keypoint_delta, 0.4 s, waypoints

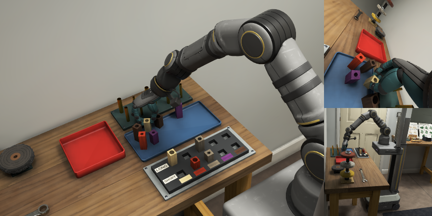R -113 806 850, 0 100 0, -100 0 7, 14, tips 13 25 104, 21 51 106, 6 52 105. Base. Camera 1673, -6 67 74, 100 8 0

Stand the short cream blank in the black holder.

R520435460487499503514500495t501514496i499493498m499495498 B500500500
